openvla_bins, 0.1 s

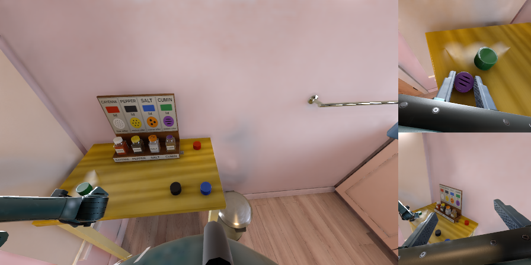R 281 -38 172, -67 -40 62, 70 -62 35, 110. L -434 269 499, -69 31 65, 42 -56 71, 36. Base. Camera 1444, 0 -79 -62

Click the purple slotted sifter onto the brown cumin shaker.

128 128 128 128 128 128 255 130 120 124 128 131 130 0 128 128 128
